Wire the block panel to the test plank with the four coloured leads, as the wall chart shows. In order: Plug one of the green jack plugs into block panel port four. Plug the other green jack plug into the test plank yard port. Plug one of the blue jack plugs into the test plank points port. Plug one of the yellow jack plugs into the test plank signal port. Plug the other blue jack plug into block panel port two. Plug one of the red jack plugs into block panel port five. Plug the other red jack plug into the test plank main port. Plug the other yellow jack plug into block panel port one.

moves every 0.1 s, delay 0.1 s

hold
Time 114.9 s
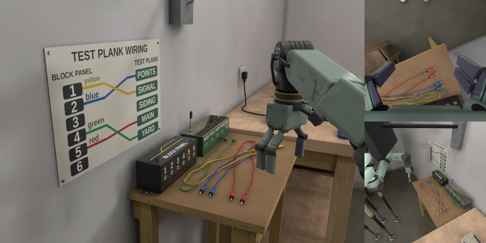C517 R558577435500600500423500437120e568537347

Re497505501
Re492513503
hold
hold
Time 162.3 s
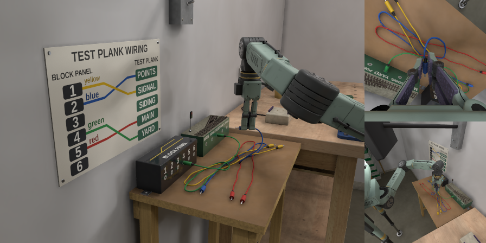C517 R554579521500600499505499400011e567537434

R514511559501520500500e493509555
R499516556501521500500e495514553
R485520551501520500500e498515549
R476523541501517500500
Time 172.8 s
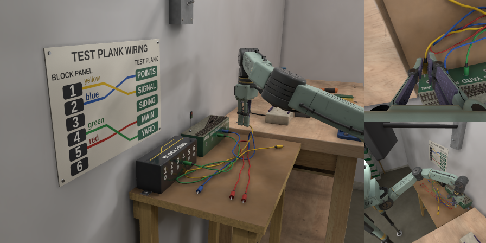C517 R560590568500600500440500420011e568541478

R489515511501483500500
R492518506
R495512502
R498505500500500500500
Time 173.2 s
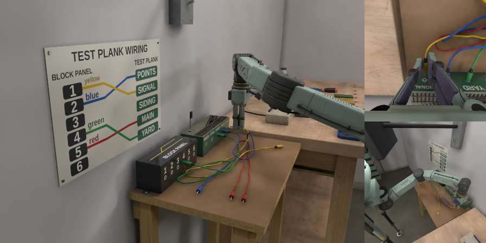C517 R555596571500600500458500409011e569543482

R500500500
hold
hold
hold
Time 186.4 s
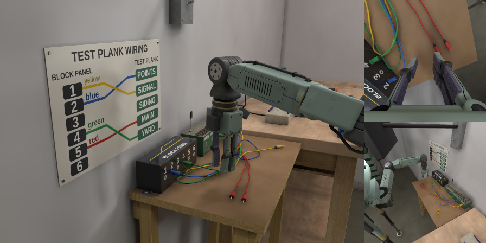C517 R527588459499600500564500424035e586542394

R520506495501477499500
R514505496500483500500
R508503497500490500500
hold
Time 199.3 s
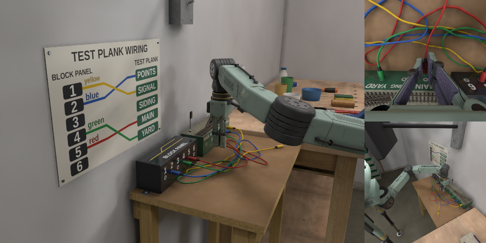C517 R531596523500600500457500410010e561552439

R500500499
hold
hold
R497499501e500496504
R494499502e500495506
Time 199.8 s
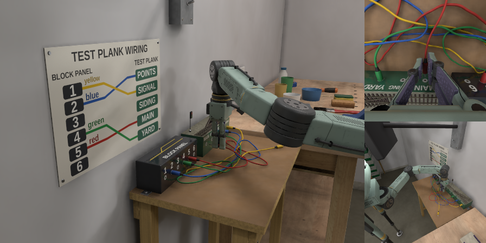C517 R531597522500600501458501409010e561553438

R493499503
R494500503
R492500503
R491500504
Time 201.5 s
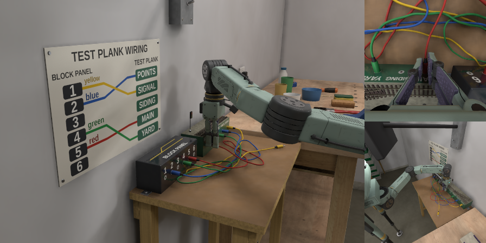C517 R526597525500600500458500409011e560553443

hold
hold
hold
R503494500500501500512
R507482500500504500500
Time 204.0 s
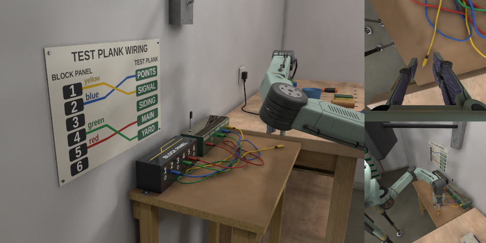C517 R585590540500600500433500574035e561548455

hold
hold
R500503502500507499486
R501506504500514500500
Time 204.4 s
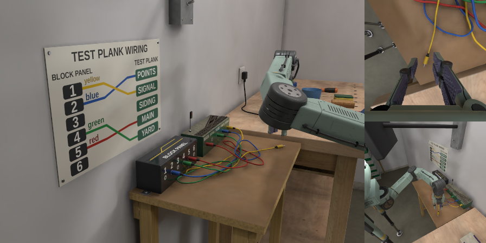C517 R586590540500600500435500576035e561548456

R501509506500517500500
R501512506501517500500
R501522504501512500500
R500530502e497514499
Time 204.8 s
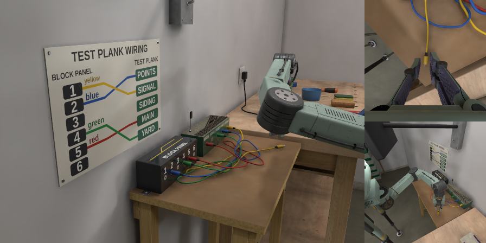C517 R586594543500600500453500588021e560552458

R500528500500501500500
R500520500
R500510500
R500503500500500500500
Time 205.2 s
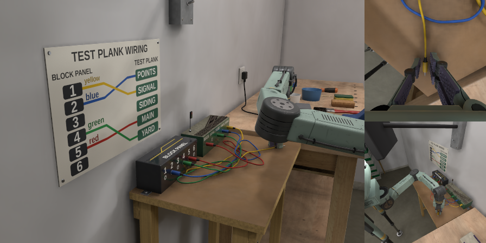C517 R586604543500600500458500591021e559558458

hold
R500500500500500500490
R500500500500500500480
hold
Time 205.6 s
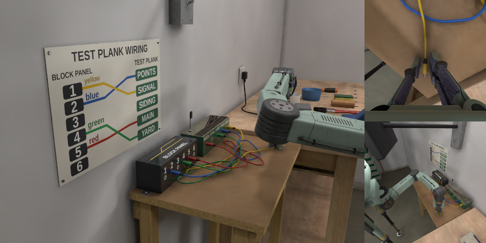C517 R586605543500600500458500591018e559558458

hold
hold
hold
hold
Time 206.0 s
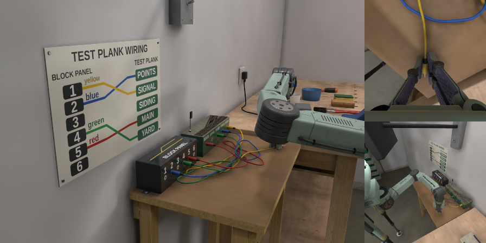C517 R586605543500600500458500591011e559558458

hold
hold
hold
R500489500500494500500
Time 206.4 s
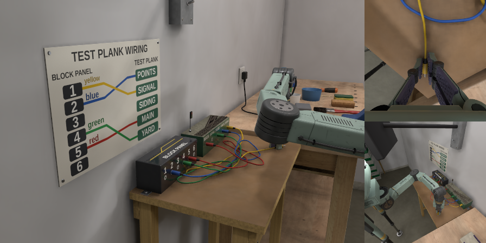C517 R586605543500600500458500591011e559558458

R499477500500488500500
R497466497500480500500e505476498
R493463494500474500500e506473493
R485468487500470500500e505477484
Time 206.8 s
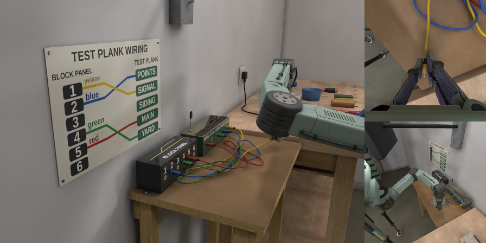C517 R585595542500600500440500580011e560553457

R479479481500468500500e504484477
R473487475500467499500e504488470
R470490471499467499500
R468492466499467500500
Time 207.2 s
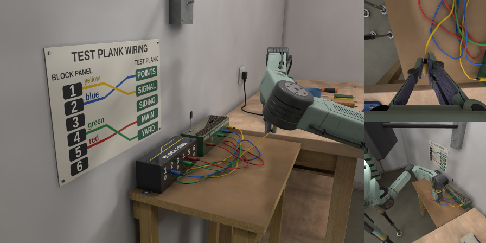C517 R576587534501600501411500545011e562546448

R466493461499467500500e508493459
R465495456500470500500e510495455
R463497450500473500500e512499453
R463500447499477500500e514502452
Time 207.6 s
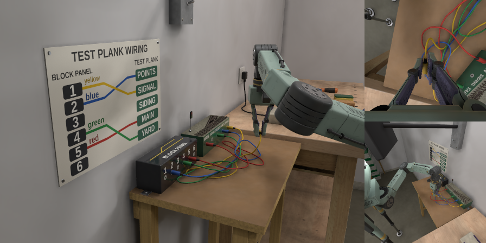C517 R562584517501600501400501501011e565543431

R465501446499480500500e516503456
R465501445499480501500e518504457
R466502446500480501500e518505462
R465502445499480500500e519503465
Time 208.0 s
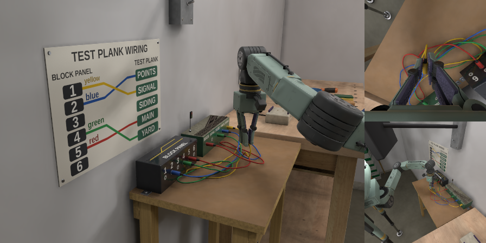C517 R548584494500600501404500471011e572545412

R465502444499480500500e518504469
R466501446499481500500e517504474
R465502446499480500500e516503478
R461503449499479500500e511502485
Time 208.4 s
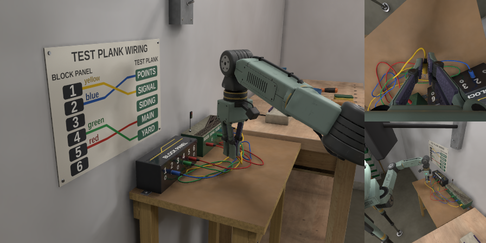C517 R533585471501600501416501445011e579547399

R457505456499477501500e505502493
R451508469499475501500e494503506
R448511482499475501500e485502518
R450515494499477501500e481503524
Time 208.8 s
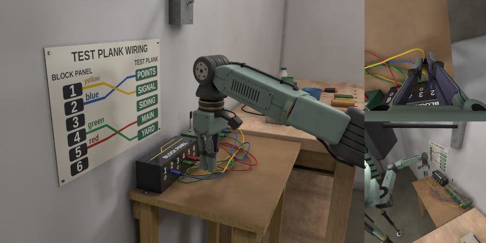C517 R515587455501600500439501420011e581548396

R458518501500482501500e481506524
R473520504500490501500
R486519505
R494513504
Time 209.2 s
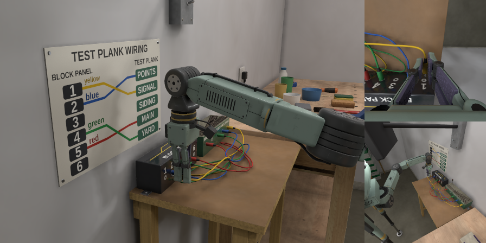C517 R500595454501600500458501409011e574551405

R498505502500500501500
hold
hold
R497499504
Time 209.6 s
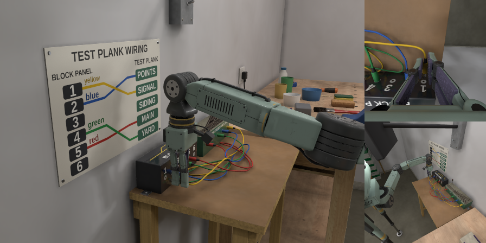C517 R499597455500600500458501409011e573552405

R494498507499500499500
R493498506
R493499504
R492500503
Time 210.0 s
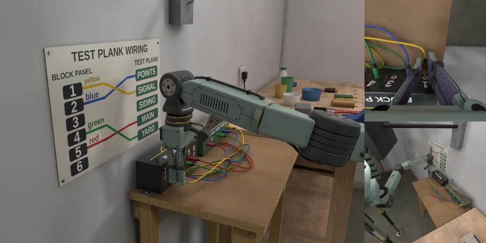C517 R497597457501600500458500409011e571552409

R491500505500500501500
R489501506501500502500
R488501506501500503500
R490501505501500503500
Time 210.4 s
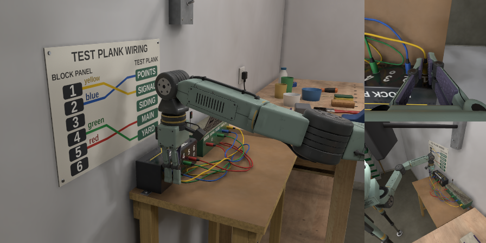C517 R494597458501600500459500409011e569553412

R493501504
R497500502501500502500
R500500500500500500500
R501500500
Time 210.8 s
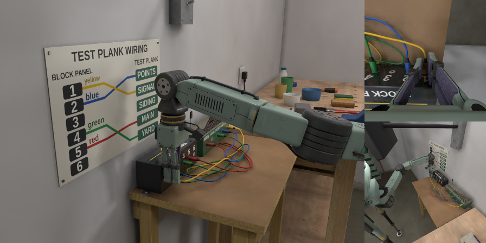C517 R494597458501600500459500409011e569553413

R501500500
hold
hold
R501500500500500500512
Re501496500
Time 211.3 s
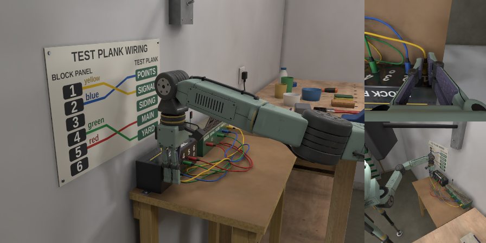C517 R494597459501600500459500409011e569553412

hold
R500499500
hold
hold
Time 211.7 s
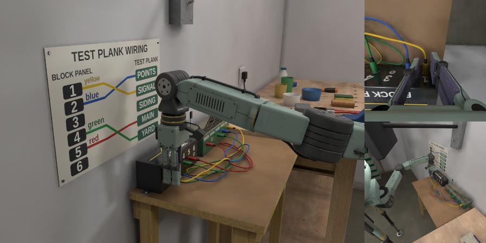C517 R494597458501600500459500409023e569552412

R502494500500500500540
R506482500500500500540
R516475505500500500540
R530476513500501500540
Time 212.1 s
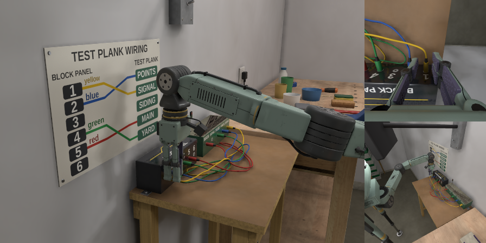C517 R496592459500600500459500409035e570551412

R540481519500501500540e512488485
R544482521500501500540e513485486
R544482521501500499540e513485488
R544483521501500499540
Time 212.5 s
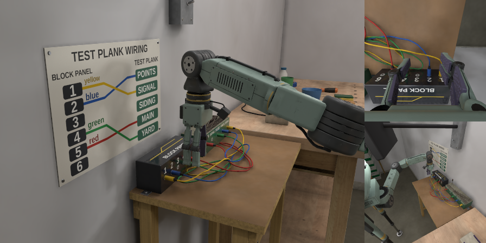C517 R512584466500600499458499409070e575545406

R544482521500500499540
R545482521500501499537
R543482519
R541483518e508487498
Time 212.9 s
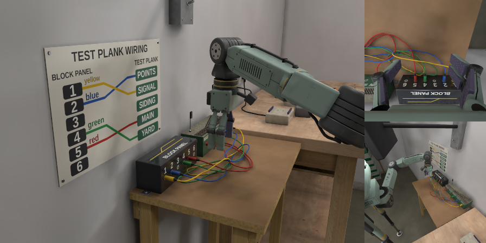C517 R530576475500600500457499410105e579540403

R535486516e507487500
R526490512e505491500
R515494507
hold
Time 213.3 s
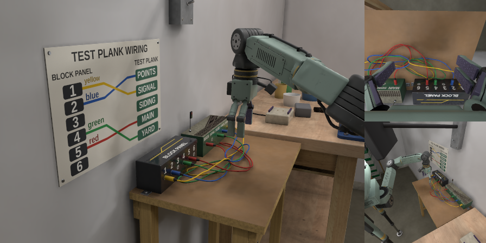C517 R543571481500600500457500410120e582535403

hold
R500500500
R500500500500501500500
hold
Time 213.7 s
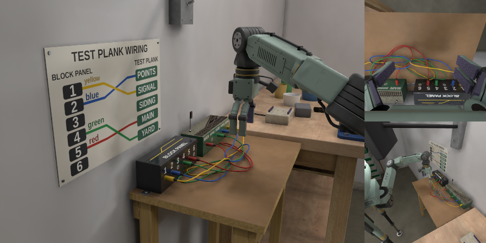C517 R544571481500600500457500410120e582535403

hold
hold
hold
hold
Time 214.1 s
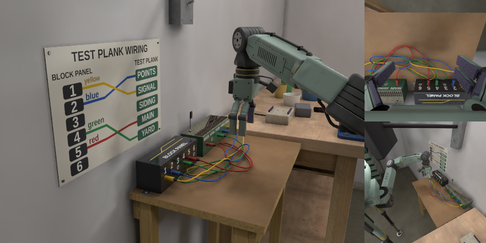C517 R544571481500600500456500410120e582535403

hold
hold
hold
hold
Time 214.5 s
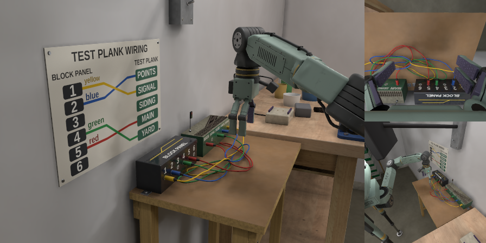C517 R543571481500600500456500410120e582535403

done
